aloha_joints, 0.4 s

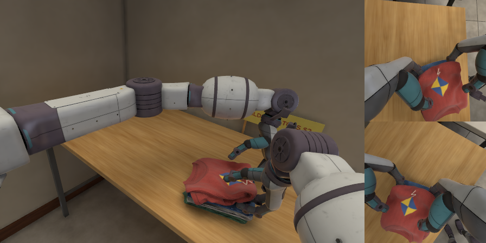R joints 122 25 -79 96 92 -81 124, 725 145 914, -34 72 -61, 50 -41 -76, 62, tips 21 19 153, 30 97 155, 6 105 156. L joints 128 33 -87 61 104 -108 6, 803 236 914, -77 19 -60, -50 41 76, 62, tips 21 -19 153, 30 -98 154, 6 -105 156. Torso joints 274. Base. Camera 393 -169 1321, 36 82 -44, 93 -36 9
[2.241, 0.570, -1.517, 1.066, 1.815, -1.882, 0.104, 0.52, 0.021, -0.019, 0.153, 0.030, -0.098, 0.154, 0.006, -0.105, 0.156, 2.137, 0.428, -1.373, 1.675, 1.603, -1.416, 2.162, 0.52, 0.021, 0.019, 0.153, 0.030, 0.097, 0.155, 0.006, 0.105, 0.156, 0.274, 0.000, 0.000, 0.000]

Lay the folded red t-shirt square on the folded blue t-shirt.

[2.259, 0.531, -1.555, 0.998, 1.832, -1.882, 0.074, 0.51, 0.021, -0.019, 0.153, 0.030, -0.098, 0.154, 0.005, -0.102, 0.155, 2.135, 0.441, -1.366, 1.663, 1.614, -1.420, 2.139, 0.50, 0.021, 0.018, 0.153, 0.030, 0.097, 0.155, 0.005, 0.099, 0.155, 0.275, 0.000, 0.000, 0.000]
